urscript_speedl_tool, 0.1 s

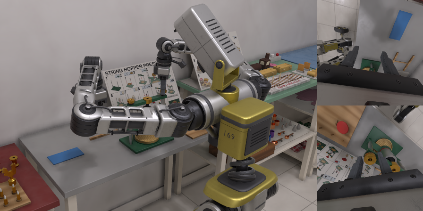R 39 617 1511, 0 100 0, -9 0 -100, 39. L -226 623 1237, 0 100 0, -61 0 79, 59. Base. Camera 854, 1 42 91, 100 -3 0

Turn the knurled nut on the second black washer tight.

speedl(in_tool([0.000, 0.000, 0.000, 0.00, 0.00, 1.93]), a=5) # right
rq_move(255) # right
speedl(in_tool([0.000, 0.000, 0.000, 0.00, 0.00, 0.00]), a=5) # left
rq_move(119) # left
set_base([0.000, 0.000, 0.00])
